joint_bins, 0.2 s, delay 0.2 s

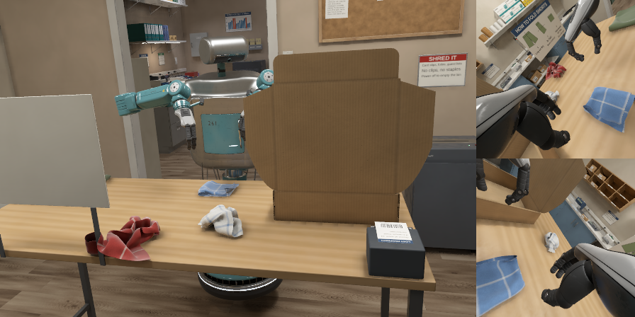R joints 99 24 -78 108 63 -79 55, 508 -8 194, 0 0 -100, 88 48 0, 34, tips 15 22 124, 21 71 125, 4 72 125. L joints 94 64 -67 131 74 -79 46, 454 209 215, 0 -1 -100, -93 36 0, 35, tips 15 -22 124, 21 -72 126, 4 -72 125. Torso joints 255. Base. Camera 1878 566 536, -93 -27 -27, -26 96 -7

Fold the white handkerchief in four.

129 128 128 130 128 127 130 91 128 128 128 128 128 128 128 128 128 128 130 129 130 129 128 129 91 128 128 128 128 128 128 128 128 128 128 167 130 128
